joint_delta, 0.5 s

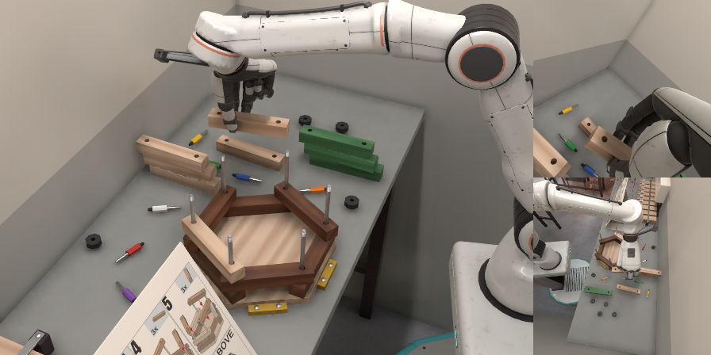R joints 7 24 79 -68 96 68, 650 -209 176, -1 -2 -100, -10 -99 2, 23, tips 22 44 176, 33 88 178, 8 88 178, -14 60 80, -31 60 73. Torso joints 404. Base. Camera 424 879 969, 11 -75 -65, -99 -15 0

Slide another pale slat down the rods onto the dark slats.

R396371634511435459485t504538485i497480493m500481491r500500500l501500500 B500500500
